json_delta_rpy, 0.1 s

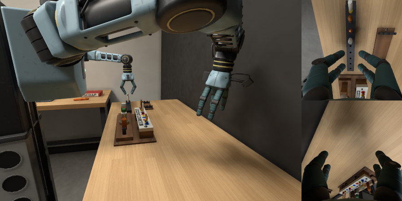R 506 -277 152, -6 12 -99, -91 -41 0, 110, tips 19 -63 131, 19 63 131, -19 63 131, -19 -63 131. L 405 360 114, 0 -1 -100, 96 -27 0, 31, tips 19 23 131, 19 -24 131, -19 -23 131, -19 23 131. Base. Camera 105 -625 309, 42 87 -25, 90 -43 -1

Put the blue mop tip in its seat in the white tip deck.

{"left": {"position": {"x": -0.2, "y": 1.8, "z": -3.5}}}
